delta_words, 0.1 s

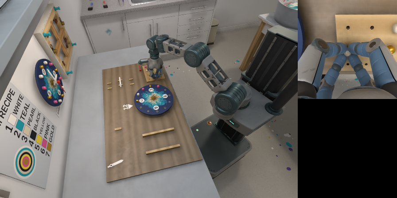R -2 789 859, 0 100 0, 55 0 84, 11, tips 0 -15 157, 15 0 157, 0 15 157, -15 0 157. Base. Camera 839, -5 77 63, 100 6 0

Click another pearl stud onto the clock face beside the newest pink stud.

R right 6 up 19 near 14 close 11t500505497i493500496m500493496r507500496 B500500500
